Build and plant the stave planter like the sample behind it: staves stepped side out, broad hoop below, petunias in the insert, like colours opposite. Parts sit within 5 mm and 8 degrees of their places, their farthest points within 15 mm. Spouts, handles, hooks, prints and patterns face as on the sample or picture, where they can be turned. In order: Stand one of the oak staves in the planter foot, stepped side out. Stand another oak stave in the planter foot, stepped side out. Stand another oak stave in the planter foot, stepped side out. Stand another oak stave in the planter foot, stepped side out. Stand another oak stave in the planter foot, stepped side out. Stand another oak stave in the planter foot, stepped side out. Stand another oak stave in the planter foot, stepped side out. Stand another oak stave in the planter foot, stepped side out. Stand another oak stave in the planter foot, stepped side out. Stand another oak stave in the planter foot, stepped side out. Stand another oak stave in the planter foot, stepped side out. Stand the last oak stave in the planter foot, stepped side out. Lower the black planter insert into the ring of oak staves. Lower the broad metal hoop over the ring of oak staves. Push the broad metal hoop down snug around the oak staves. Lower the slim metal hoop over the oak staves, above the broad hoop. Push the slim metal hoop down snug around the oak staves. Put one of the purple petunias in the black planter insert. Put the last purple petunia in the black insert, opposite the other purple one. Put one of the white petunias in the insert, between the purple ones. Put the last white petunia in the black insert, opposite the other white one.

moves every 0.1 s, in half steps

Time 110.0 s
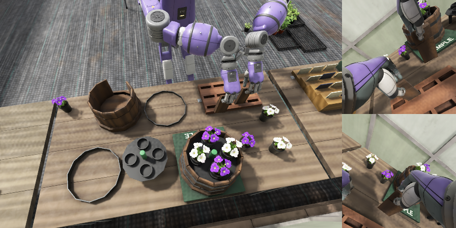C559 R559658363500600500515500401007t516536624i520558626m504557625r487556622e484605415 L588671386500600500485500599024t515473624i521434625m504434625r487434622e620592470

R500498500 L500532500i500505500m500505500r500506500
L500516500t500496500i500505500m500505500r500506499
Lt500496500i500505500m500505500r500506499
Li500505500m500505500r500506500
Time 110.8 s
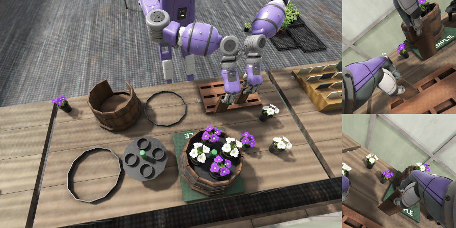C559 R559657363500600500515500401007t515535625i521557626m504557625r487556622e484605415 L588674386500600500485500599010t515470625i521444626m504445626r487445622e620594469

L500488500t501483495i500505497m500501498r500502499
L500474500t502479493i499509496m500503497
L500458500t502482494
L500450500m501505498r501504499
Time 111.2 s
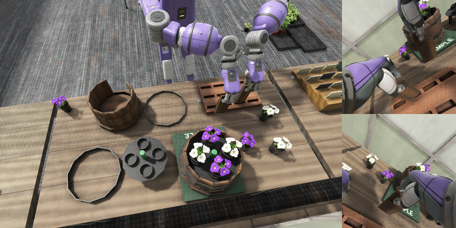C559 R559657363500600500515500401007t515535625i521557626m504557625r488556622e484605415 L588668386500600500485500599007t516466624i521444625m504444625r487446622e621592470

R500500500 L500460500i500511496
L500472500t501483494
L500488500
hold
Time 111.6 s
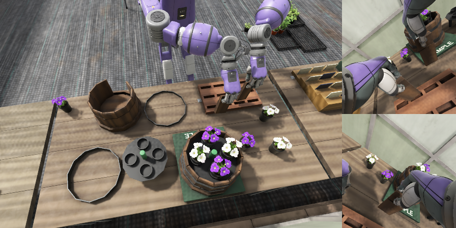C559 R559657363500600500515500401007t515535625i521557626m504557625r488556622e484605415 L588663385500600500485500599007t516466624i522444626m504445625r488446622e621589471

hold
hold
B500500499
B498498492
B494494479
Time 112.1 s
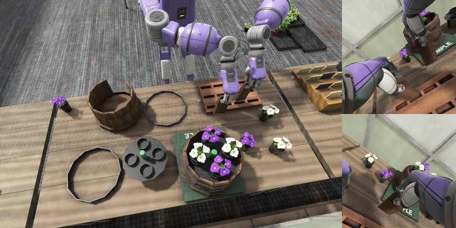C559 R556658362500600500513500401007t515535625i521557626m504557625r488556622e483605415 L586663384500600500487500599007t516466624i522444626m504445625r488446622e621589470

B490490464
L494496502 B487487450
Lt499483494r500503499 B484484440
B482482433
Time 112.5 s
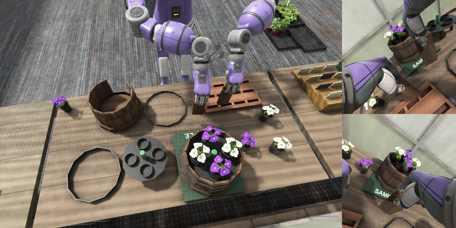C559 R524657361500600500497500400007t515535625i521557626m504557625r488556622e463605424 L557663378500600500502500600007t516466624i522444626m504445625r488446622e608589459

B480482429
Rt500518494i499488496m501497499r500496498 B480482430
B482483434
Lr501504498 B484484439
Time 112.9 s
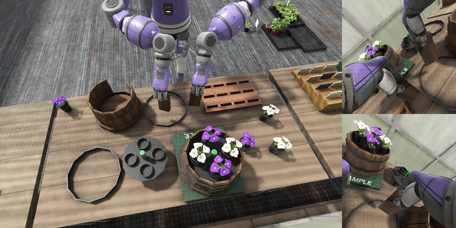C559 R483657368500600500477500403007t515535625i521557626m504557625r487556622e436605442 L519663378500600500523500597007t516466624i522444626m504445625r487446622e585589446

B486487448
B490490462
B494494478
B498498492
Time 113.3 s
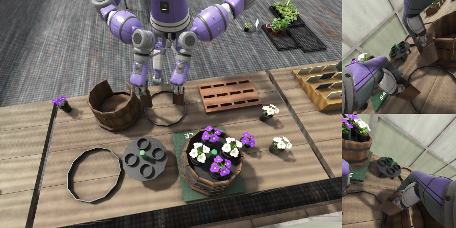C559 R464657374500600500467500406007t515535625i521557626m504557625r487555622e423605454 L501663380500600500533500594007t516466624i522444626m504445625r488447622e571589440

hold
hold
hold
hold
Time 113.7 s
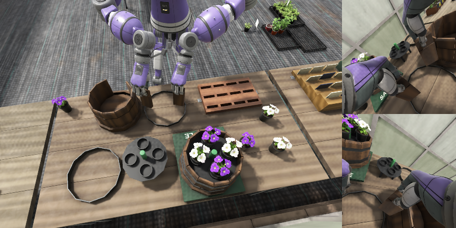C559 R465657373500600500467500406007t515535625i521557626m505557625r487555622e423605454 L502663380500600500533500594007t516466624i522444626m504445625r488447622e571589440

R497478503
R495454506 L498500501
R492426509500498500500 L479496508500502500500
R485410513500496500500 L456494519500506500500
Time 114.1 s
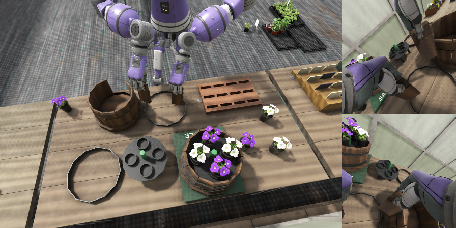C559 R464646375500600500468500405007t515535625i521557626m505557625r487555622e420601454 L498662381499600500534500594007t516466624i522444626m504445625r488447622e570589440

R467404516500494500500e457452510 L429490529500508500500
R447420518500490500500e441458519 L414488535499510498500
R426444519500482500500e424476531 L403486539499512498500
R410472520499476498500e410494543 L401486539498512501500
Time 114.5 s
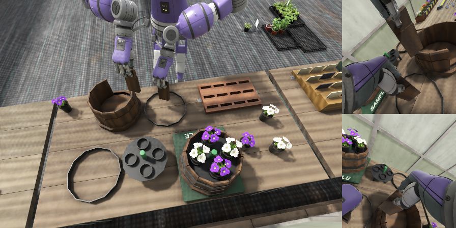C559 R451630379500600499478499402007t515535625i521557626m505557625r487555622e408593459 L480660389500600499541500591007t516466624i522444626m504445625r488447622e560588435

R404506522499474498500 L403488541500512500500
R412532526498474501500 L407488539500512500500e429492485
R420550532498474501500 L407486538500510500500e426490488
R431560537499476498500 L414486535498510501500e431494491
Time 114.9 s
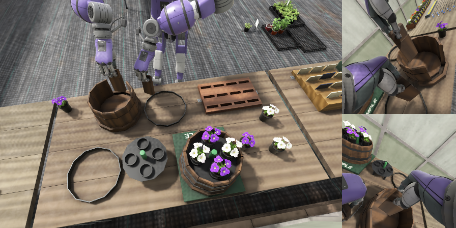C559 R432638385501600498498498400007t515535625i521557626m505557625r487555622e390597470 L459657397500600499549501587007t516466624i522444626m504445625r488447622e545587432

R445566541501480498500 L435492527500508500500e446498495
R462558542499484498500 L461494516500506500500
R477550542500488500500 L483496507t498483494m500503499
R485550542500490500500
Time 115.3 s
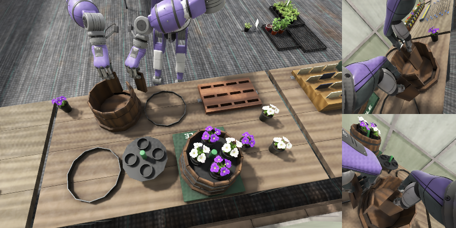C559 R424651394502600498509497400007t515535625i521557626m505557625r487555622e380604481 L452657401501600499552500585007t516466624i522444626m504445625r488447622e536586431

R486546539500492500500 L500498500
R486546539500492500500
R487546541500492500500
R488544539500494500500
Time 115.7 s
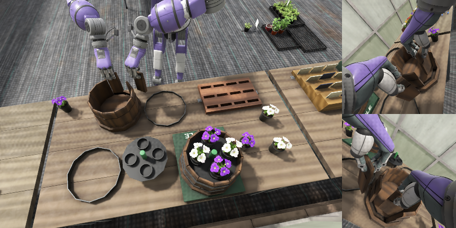C559 R421661403502600497515497401007t515535625i521557626m505557625r487555622e375608490 L451656401500600499552501585007t516466624i522444626m504445625r488447622e537586431

R491536532502494499500
R492526523
R496514514500498500500
hold
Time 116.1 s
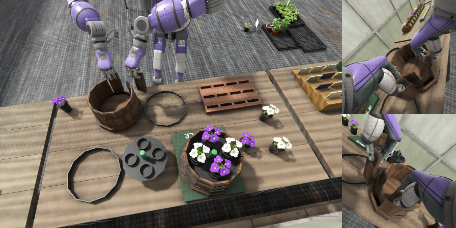C559 R420666407502600497518497402007t515535625i521557626m505557625r487555622e373610495 L452656401500600499552501585007t516466624i522444626m504445625r488447622e537586431

hold
hold
Rt501518493m500498499
hold
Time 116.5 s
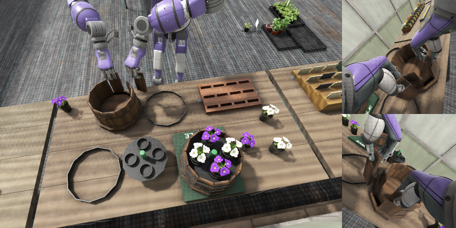C559 R420666407502600498518497402007t515535625i521557626m504557625r487555622e373610495 L452656401500600499552501585007t516466624i522444626m504445625r488447622e537586431

hold
hold
hold
R502498499
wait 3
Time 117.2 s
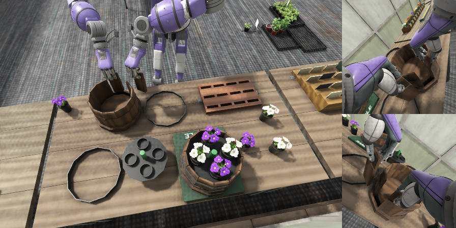C559 R420666407502600498518497402007t515535625i521557626m504557625r487555621e373610494 L452656401500600499552501585007t516466624i522444626m504445625r488447622e537586431

R495506491
R492514486498498501500
R493520490
R497524497e501504498
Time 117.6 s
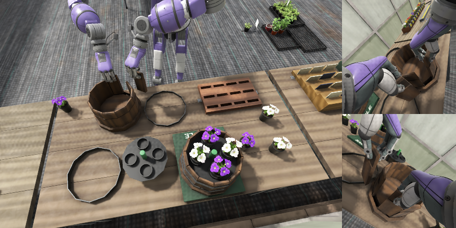C559 R419668405502600497518497402007t515535624i521557626m504557625r487555621e373611494 L452656401500600499552501585007t516466624i522444626m504445625r488447622e537586431

R500530500e503506497
R501530502
R500520500
hold
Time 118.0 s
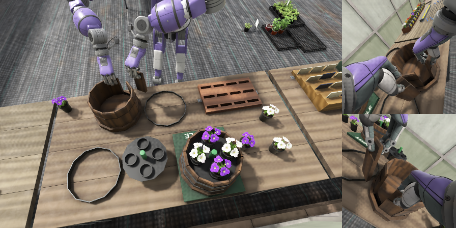C559 R419674405502600497518496402007t515535624i521557626m504557625r487555621e374613493 L452656401500600499552501585007t516466624i522444626m504445625r488447622e537586431

hold
Rt500517495i500487495
Rt500513496i500490496m500499499r500498499
R501502502t500505499i500497499m500499500r500499500
R501500502t500500499i499501500m500501500r500501500
Rt500499499i499502500m500502500r500502500
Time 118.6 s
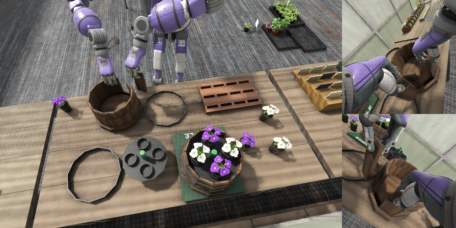C559 R419674405502600497518496402009t516534625i521558626m504558625r487556622e374613493 L452656401500600499552501585007t516466624i522444626m504445625r488447622e537586431

Rt500499500i499502500m500502500r500502500
R500498500t500498500i500502500m500503500r500503500
R500492500t500495500i500506500m500506500r500507500
R500478500t500493500i500508499m500508500r500510500
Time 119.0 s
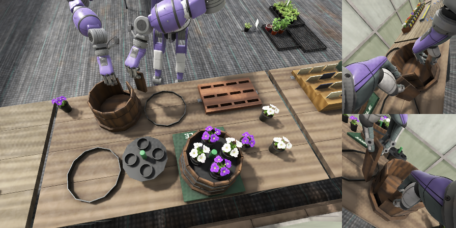C559 R419673405502600497518496402015t515531624i521562626m504561625r487560622e374613493 L452656401500600499552501585007t516466624i522444626m504445625r488447622e537586431

R498462499m500506500 L498500501
R485442492t500497500 L485504504
R468430482i500501500 L468510511
R444444471 L444516521
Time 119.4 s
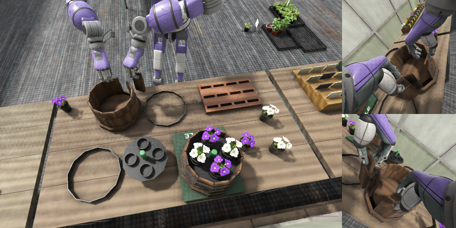C559 R416662404502600497518496402027t515526624i521568625m504567625r487568622e373608494 L448657402500600499552500585007t516466624i522444626m504445625r488447622e533587431

R426460461 L426520526e428516504
R439478468 L429524527e429516506
R462482478 L440526524498500501500e440520509
R483492490500500500500 L459526516e457520508
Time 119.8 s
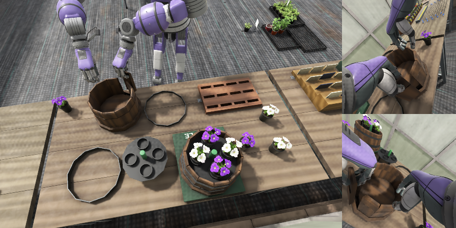C559 R403656397502600497519497402027t515526624i521568625m504567625r487568622e373605492 L433663407501600499552500585007t516466624i522444626m504445625r488447622e519592433

L477516507
L491512505
hold
hold
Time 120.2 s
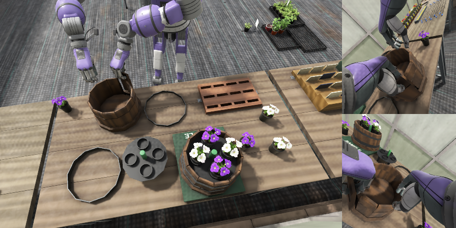C559 R403655397502600497518497402027t515526624i521568625m504567625r487568622e373605492 L430665409500600499552501586007t516466624i522444626m504445625r488447622e515593433

hold
R500500500
hold
hold
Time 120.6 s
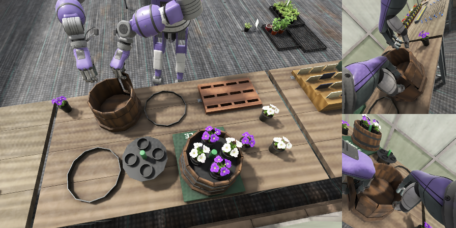C559 R403655397502600497518497402027t515526624i521568625m504567625r487568622e373605492 L430665409500600499552501585007t516466624i522444626m504445625r488447622e515593433

hold
hold
L501500498
hold
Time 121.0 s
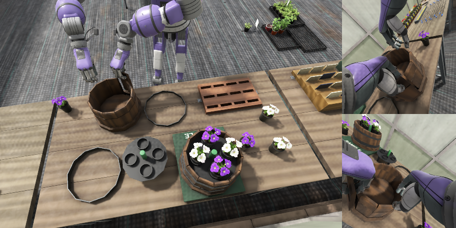C559 R403655397502600497518497402027t515526624i521568625m504567625r487568622e373605492 L431665408500600499552501585007t516466624i522444626m504445625r488447622e516593433

hold
hold
hold
L495502491
L491504482499502498500
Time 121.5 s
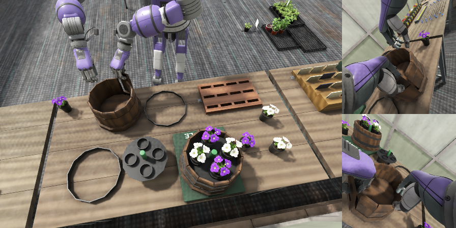C559 R403655397502600497518497402027t515526624i521568625m504567625r487568622e373605492 L430666408500600499552501585007t516466624i522444626m504445625r488447622e515594433

L489506478
L489506478
L494514487
L499524496
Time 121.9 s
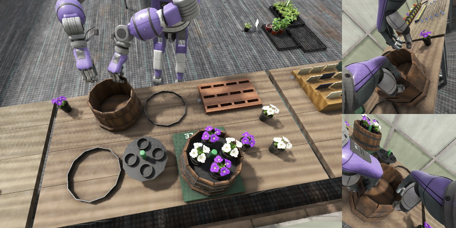C559 R403655397502600497518497402027t515526624i521568625m504567625r487568622e373605492 L428668404501600499553501585007t516466624i522444626m504445625r488447622e513596434

L500532500
L500532500
L500520500
L500506500
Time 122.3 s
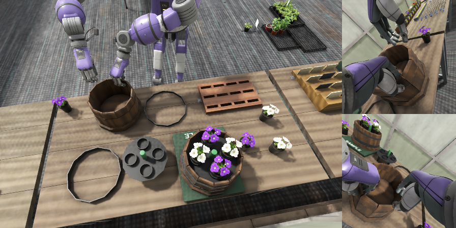C559 R403655397502600497518497402027t515526624i521568625m504567625r487568622e373605492 L428673403501600498553501585007t516466624i522444626m504445625r488447622e512600435

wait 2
L500500500t499492498i499506498m500502499r500502499
L500498500t501500500i500501500m500501500r500501500
Lt500501500i500499500m500499500r500499500
Lt500501500i500498500m500498500r500498500
L500498500t499501500i500497500m500497500r500497500
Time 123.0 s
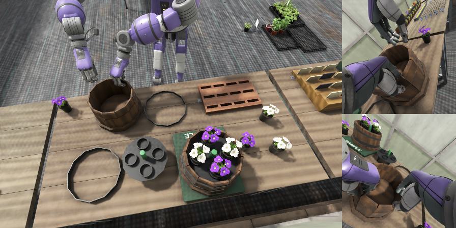C559 R403655397502600497518497402027t515526624i521568625m504567625r487568622e373605492 L428673404501600498553501585011t516469624i522442626m504443625r488445622e512600435

L500492500t499502500i500497500m500497500r500497500
L500480500t499507500i500491500m500490500r500488500e501482498
L501464498t500506500r500490500e505472496
L512444490500502500500t500503500r500491500e519464494
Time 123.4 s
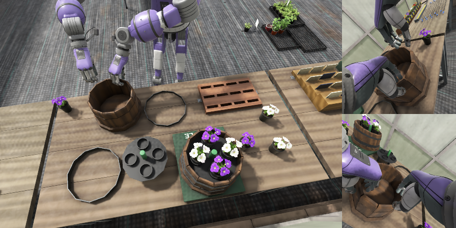C559 R403655397502600497518497402027t515526624i521568625m504567625r487568622e373605492 L429667403501600498553501585026t515474625i522433626m504434625r488435622e512597434

L527432478500504500500t500499500i499499500m500499500r500497500e535458492
L551452460502504499500t500504500i499495500m500495500r500494500e553470489
L571478444502506501500m500494500r500494500e565486487
L579500435502506501500m500495500e568498491
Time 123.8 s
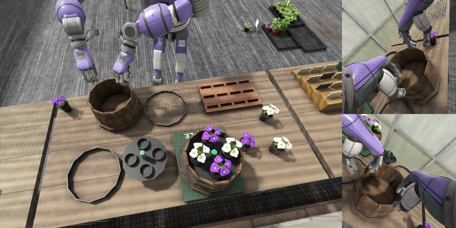C559 R403655397502600497518497402027t515526624i521568625m504567625r487568622e373605492 L441659393500600499556501583034t515477624i521429626m504429625r488428622e523590432

L582510432500506500500
L578516438500504500500
L573510441500504500500
L556506455500504500500
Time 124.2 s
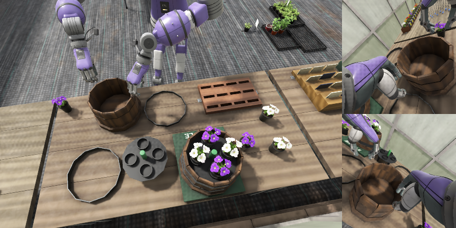C559 R403655397502600497518497402027t515526624i521568625m504567625r487568622e373605492 L457661380500600499559500581035t515478624i521428626m504428625r488427622e536592431

L535504471
L517502487
hold
L500500500
hold
B501501500
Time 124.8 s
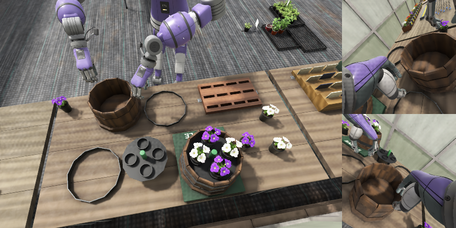C559 R403655397502600497518497402027t515526624i521568625m504567625r487568622e373605492 L460662378500600499559501580035t515478624i521428626m504428625r488427622e539593431

B507502500
B518503498
B531506497
B543508496
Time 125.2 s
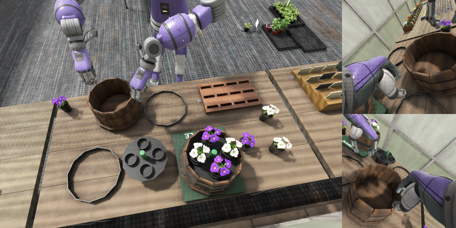C559 R402654391502600496518496402027t515526624i521568625m504567625r487568622e372605486 L459661372500600498560501580035t515478624i521428626m504428625r488427622e538593424

B552510495
B558511494
B562512493
B561512493
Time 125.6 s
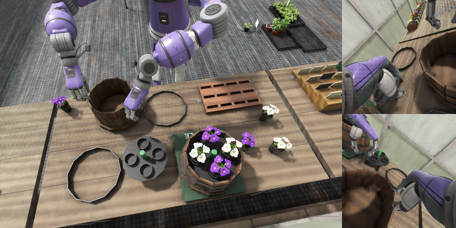C559 R399655366502600497516497401027t515526624i521568625m504567625r487568622e371605463 L456662346500600499561501579035t515478624i521428626m504428625r488427622e536593398

B559512494
B553510495
B545508495
B534507496
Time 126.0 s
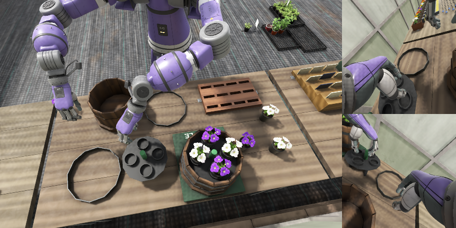C559 R395655343502600497515497401027t515526624i521568625m504567625r487568622e369605441 L452662322500600499563500578035t515478624i521428626m504428625r488427622e533593373

B522505498
B510502499
L502496506500500500500
hold
